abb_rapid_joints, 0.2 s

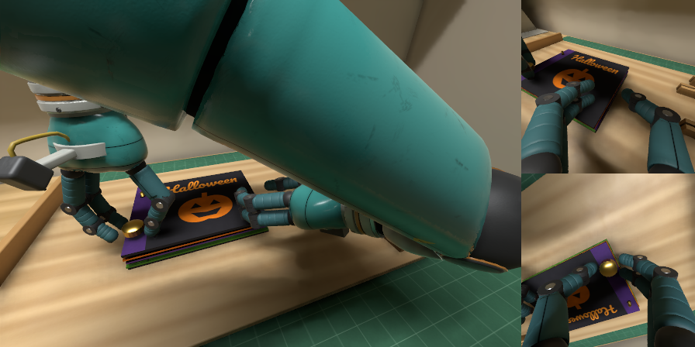R joints 100 21 -90 81 -87 73 -169, 438 63 51, -1 0 -100, 37 93 -1, 31, tips 0 -24 145, 12 23 146, -12 24 146. L joints 97 -16 -108 65 -139 108 46, 450 -114 55, 83 43 -37, 45 -89 -1, 38, tips 0 28 146, 12 -27 147, -12 -27 147. Torso joints 471. Base. Head -19 30. Camera 193 -29 246, 82 -28 -50, -32 -95 0
T_ROB_R: MoveAbsJ [99.9,21.0,-90.3,80.8,-87.1,73.1,-168.8], vmax, fine, tool0;
T_ROB_R: g_MoveTo 30.6;
T_ROB_R: Set_thumb [0.0,-24.4,144.9];
T_ROB_R: Set_index [11.5,23.0,146.0];
T_ROB_R: Set_middle [-11.5,23.6,146.4];
T_ROB_L: MoveAbsJ [97.2,-15.7,-107.5,64.8,-138.8,108.2,45.8], vmax, fine, tool0;
T_ROB_L: g_MoveTo 38.0;
T_ROB_L: Set_thumb [0.0,28.0,145.6];
T_ROB_L: Set_index [11.5,-27.1,146.8];
T_ROB_L: Set_middle [-11.5,-27.1,146.8];
Set_torso [470.6];
Set_base [0.0,0.0,0.0];
Set_head [-18.6,30.1];

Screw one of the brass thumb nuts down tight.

T_ROB_R: MoveAbsJ [100.1,21.1,-90.3,80.9,-87.1,73.1,-168.8], vmax, fine, tool0;
T_ROB_R: g_MoveTo 29.2;
T_ROB_R: Set_thumb [0.0,-22.3,145.7];
T_ROB_R: Set_index [11.5,21.5,146.5];
T_ROB_R: Set_middle [-11.5,21.7,146.4];
T_ROB_L: MoveAbsJ [97.0,-15.6,-107.5,64.9,-138.8,107.8,46.2], vmax, fine, tool0;
T_ROB_L: g_MoveTo 39.2;
T_ROB_L: Set_thumb [0.0,27.7,145.9];
T_ROB_L: Set_index [11.5,-27.4,146.8];
T_ROB_L: Set_middle [-11.5,-28.4,147.5];
Set_base [0.1,0.0,0.0];
